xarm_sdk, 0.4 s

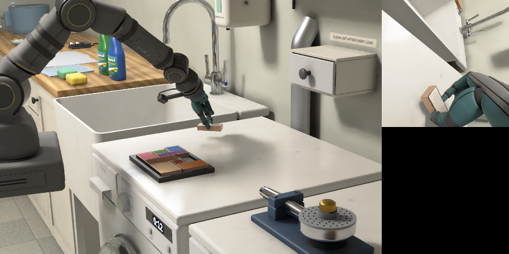R 598 100 896, 32 -19 -93, 51 86 0, 13, tips 13 21 104, 13 55 105, 5 37 56. Base. Camera 127 -1579 1373, 23 93 -27, 97 -25 -4
arm.set_servo_cartesian([598.0, 100.2, 896.0, -180.0, 21.7, 149.6])
arm.set_gripper_position(136)
arm.move_thumb(13.2, 20.6, 104.0)
arm.move_index(13.1, 55.5, 105.2)
arm.move_middle(5.3, 36.8, 56.1)
base.move(0.0, 0.0, 0.0)

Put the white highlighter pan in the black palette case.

arm.set_servo_cartesian([553.1, 20.7, 904.5, -180.1, 21.7, 129.6])
arm.set_gripper_position(0)
arm.move_thumb(14.0, 31.4, 101.8)
arm.move_index(14.3, 45.9, 103.0)
arm.move_middle(5.3, 37.4, 53.5)
base.move(-0.1, 0.0, 0.0)
